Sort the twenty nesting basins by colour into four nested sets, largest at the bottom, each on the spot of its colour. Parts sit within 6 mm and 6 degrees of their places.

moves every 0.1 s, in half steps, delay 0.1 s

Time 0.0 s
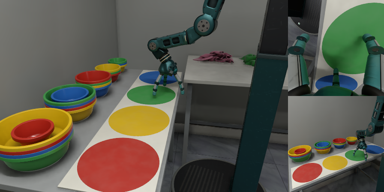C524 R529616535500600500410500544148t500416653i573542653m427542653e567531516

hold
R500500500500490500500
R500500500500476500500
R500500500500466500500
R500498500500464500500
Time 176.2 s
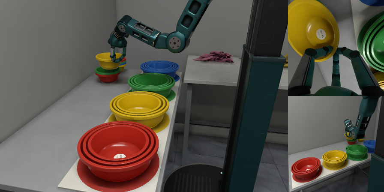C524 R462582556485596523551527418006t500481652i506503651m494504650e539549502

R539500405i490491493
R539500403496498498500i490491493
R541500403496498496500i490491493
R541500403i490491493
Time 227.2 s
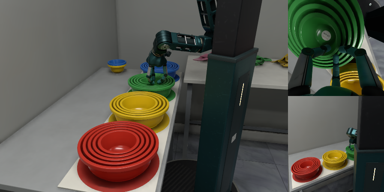C524 R512599523496599514528514405026t500475652i517510651m483510652e581548522

Rt500502500
Ri501501500
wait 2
R491492520500512500500t500499500i501501500m498501500
R479484543500524500500
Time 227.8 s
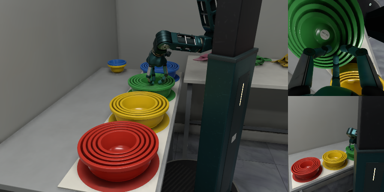C524 R512599524496599514527514405027t500478652i519511652m481511652e580548520

R466484563498528500500
R458490577500526500500
R456494587500520500500
R455494591500510500500
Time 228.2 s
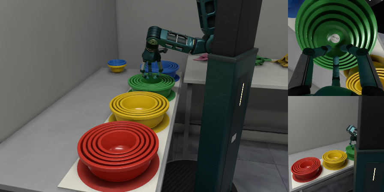C524 R504596539499599513507513401030t500477652i520511652m480512652e569552508

R455496591500500500500
R453496593502494500500
R453498591502490500500
R452498589500486500500
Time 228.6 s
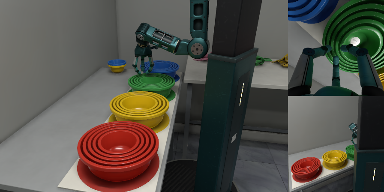C524 R494595559499599512507512401030t500477652i520512652m480512652e553554509

R455498591500484500500
R453500591502482500500
R452500589500482502500
R452500589500482502500
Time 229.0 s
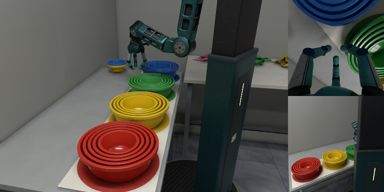C524 R484595579499599510519511402030t500477652i520512652m480512652e539553519

R453500591500482500500
R450502589500482500500
R450502589500480502500
R452504589500480502500
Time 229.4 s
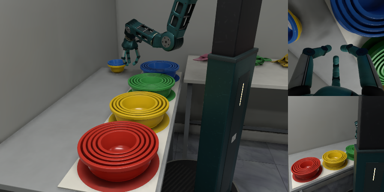C524 R474595599497600509532509406030t500477652i520512652m480512652e527548534

R452504587500482500500
R452506583500482500500
R460508571500484502500
R468510557502488502500
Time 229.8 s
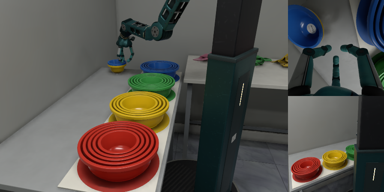C524 R464597619497600507544508411030t500477652i520512652m480512652e517537550

R475510539502490502500
R483510520500492500500
R492508508
hold
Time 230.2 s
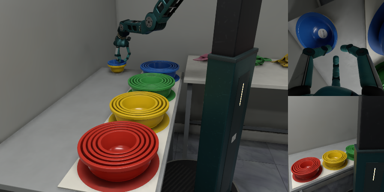C524 R460599626496600507550508414030t500477652i520512652m480512652e512530557

hold
hold
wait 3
R498500498
hold
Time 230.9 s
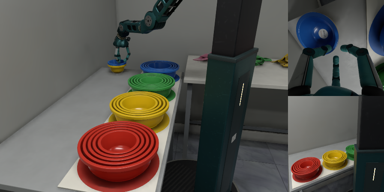C524 R460599626496600507550508414030t500477652i520512652m480512652e512530557

R500500500
hold
R500502500
R500514500
R500528500t500503500i498499500m501499500
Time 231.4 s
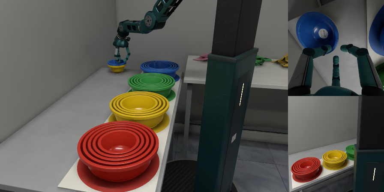C524 R460600626496600507550508414030t500477652i520512652m480512652e512530557

R500532500t500505500i497498500m503498500
R500528500i497498500
R500518500t500505500i496498500m503498500
R500508500t500505500i496498500m503498500
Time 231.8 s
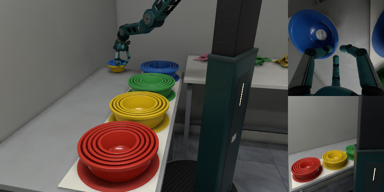C524 R460606626496600507550508414023t500481652i517510652m482510652e510527559

Rt500505500i496498500m503498500
Rt500505500i496498500m504498500
Rt500499500i501500500m504498500
R500502500t500503499i497498499m502499499
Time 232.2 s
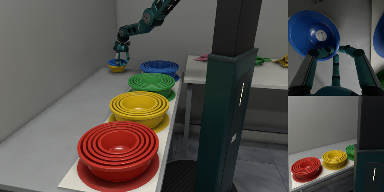C524 R460606626496600507550509414016t500485653i515508653m485508653e510527559

Rt500508496i491495495m507496496
Rt500513493i485491491m512493492
Rt500514493i484491491m514492492
Rt500514493i486492492
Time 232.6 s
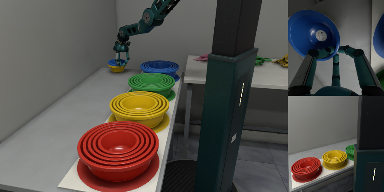C524 R460606626496600507550509414011t500486652i511507651m488507651e510527559

Rm511493494
Ri488492493
R500498500502500502500
R500488498514500508500
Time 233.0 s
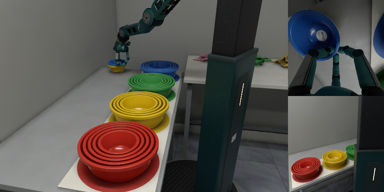C524 R460606626495600508550510414010t500486652i511506651m489506651e511527559

R502476498522500513500i489492493m510493494
R502464496520500511500i489492493m509493494
R502456498512500508500i490492494m508494495
R500452498506500504500i491492494m507494495
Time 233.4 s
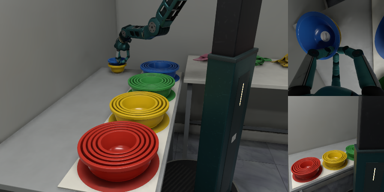C524 R460599626487597522549525416008t500485653i510506650m490506650e518538549

R500450500i491492494m507494495
R498458502i492492495m507493496
R500472500i492491495m506493496
R500486500t500516492i492491495m506493496
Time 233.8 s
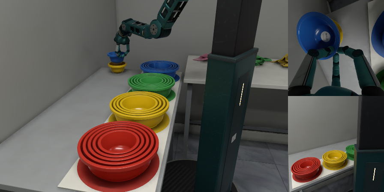C524 R460590626487597523549526417009t500485653i510506650m490506650e519539548

Ri492491495m506493496
Ri492490495m506492496
Ri493490494m506492496
Ri493490494m505492496
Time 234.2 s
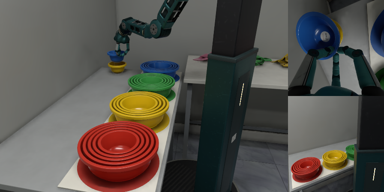C524 R460590626487597522549526417009t500485653i510506651m490506650e519539548

Rt500516491i493490494m505492496
R508488494498502500500i494490495m505492496
R520472487496506498500i494490495m505492496
R541468473494512496500i494490495m504492496
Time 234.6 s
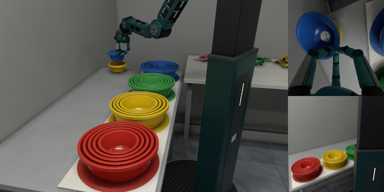C524 R462587625488597521547524415009t500485653i510506650m490506650e519540547

R561472456488518494500i494490495m504492496
R575480446488522494500t500517491i494489495m504492497
R582488442494522496500i494489495m504492497
R586496444498522498500i495489495m503492497
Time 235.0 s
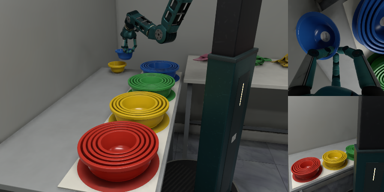C524 R477582614494598517534518408009t500485653i510506650m490506650e527546539

R591500447500520500500i495489495m503491497
R593502453500518500500i495489495m503491497
R593502455498518498500i495489496m503491497
R595500457498516498500i495489495m503491497
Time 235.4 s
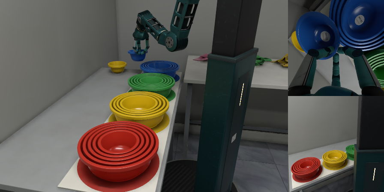C524 R497582603496598517521518404009t500485653i510506650m490506650e539552526

R595500457498514498500i495489495m502491497
R593508457500514498500i495489495m502491497
R591518459500512498500t500517490i495489495m502491497
R571534468500510500500i495489496m502491497
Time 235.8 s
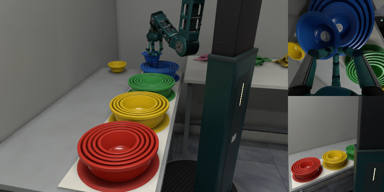C524 R518584594498598517511517402009t500485653i510506650m490506650e550554512

R541552481500506500500i495489496m502491497
R518558491500504498500i495489496m502491498
R506552498t500517491i494491496m503493498
R500538498t500508496i498495498m501496499
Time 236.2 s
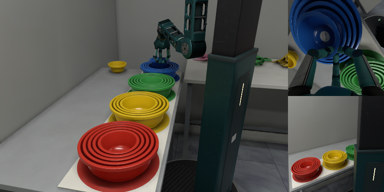C524 R524595591499599517507517402009t500486652i510506651m489506650e553554505

R500526500t500499500i500500499m500500499
R500516500i501501500m499500500
Rt500499499i502501500m498501500
Rt500499499i502501500m498501500
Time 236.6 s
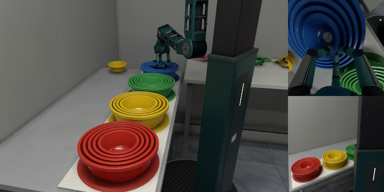C524 R524599591499598517508517402013t500483653i512507651m489507650e553554504

Rt500498499i503502500m497502500
Rt500495500i506503501m494504501
Rm494504501
Ri504502501m495503501
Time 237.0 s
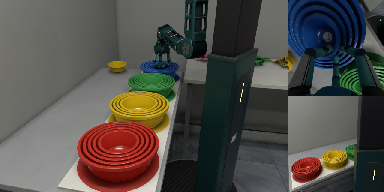C524 R524599591499598517508517402024t500478652i517510651m483510651e553554504

Rm498501501
Ri502501501
Rm500500501
R502500502
hold
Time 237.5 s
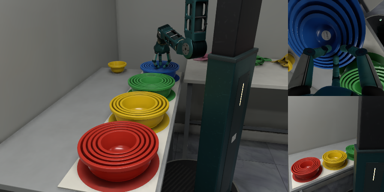C524 R524599591499598517508517402028t500477653i519511652m481511652e553554504

hold
R496498500m499500500
R478490511500496500500t500499500i501501500
R459482523500492500500
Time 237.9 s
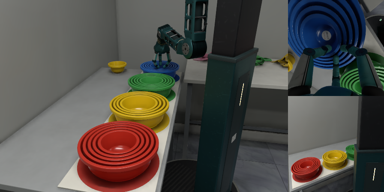C524 R522598592499598517509518402028t500477653i519511652m481511652e553554506

R435482536500488500500
R417488546498486500500
R409494551498484500500
R407496551500482500500
